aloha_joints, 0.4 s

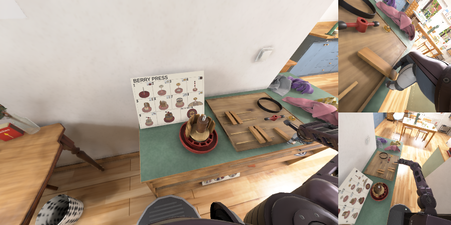R joints 79 82 -129 50 79 -30 73, 298 -732 824, 0 -1 -100, 16 -99 1, 22, tips 13 15 104, 12 64 105, 5 37 62, -8 34 56, -18 33 50. Torso joints 662. Base. Camera 127 -17 1383, 67 -13 -73, -19 -98 0
[1.382, 1.438, -2.245, 0.868, 1.381, -0.520, 1.270, 0.28, 0.013, 0.015, 0.104, 0.012, 0.064, 0.105, 0.005, 0.037, 0.062, -0.008, 0.034, 0.056, -0.018, 0.033, 0.050, 0.662, 0.000, 0.000, 0.000]

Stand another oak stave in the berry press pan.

[1.367, 1.428, -2.248, 0.854, 1.412, -0.513, 1.253, 0.18, 0.013, 0.020, 0.104, 0.013, 0.058, 0.105, 0.005, 0.037, 0.062, -0.008, 0.034, 0.056, -0.018, 0.033, 0.050, 0.661, 0.000, 0.000, 0.000]
